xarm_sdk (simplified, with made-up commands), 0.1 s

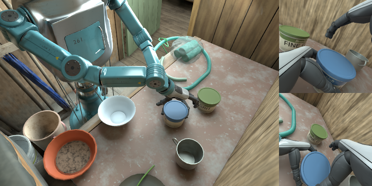R 648 62 912, -2 3 -100, 74 67 0, 96, tips 15 -31 111, 21 124 112, 4 125 113. L 645 70 836, 48 -77 -42, -85 -53 0, 91, tips 14 6 125, 21 -101 125, 4 -98 126. Camera 854 -403 1546, -44 49 -75, 74 67 0
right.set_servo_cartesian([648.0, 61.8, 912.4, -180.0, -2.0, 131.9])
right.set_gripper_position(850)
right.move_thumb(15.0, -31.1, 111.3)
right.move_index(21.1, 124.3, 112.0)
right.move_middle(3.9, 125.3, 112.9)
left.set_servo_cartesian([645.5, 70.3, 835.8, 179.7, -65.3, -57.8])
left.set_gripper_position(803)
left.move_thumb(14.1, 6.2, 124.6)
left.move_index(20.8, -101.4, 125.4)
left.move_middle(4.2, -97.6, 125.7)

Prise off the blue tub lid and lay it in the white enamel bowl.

right.set_servo_cartesian([647.8, 61.8, 912.4, -180.0, -2.1, 131.9])
right.move_thumb(15.2, -31.3, 111.2)
right.move_index(21.0, 124.5, 111.9)
right.move_middle(3.9, 125.2, 112.9)
left.set_servo_cartesian([644.7, 70.1, 836.9, 179.7, -65.3, -58.6])
left.set_gripper_position(672)
left.move_thumb(16.5, -38.7, 124.9)
left.move_index(20.3, -72.8, 128.9)
left.move_middle(4.2, -79.3, 124.4)
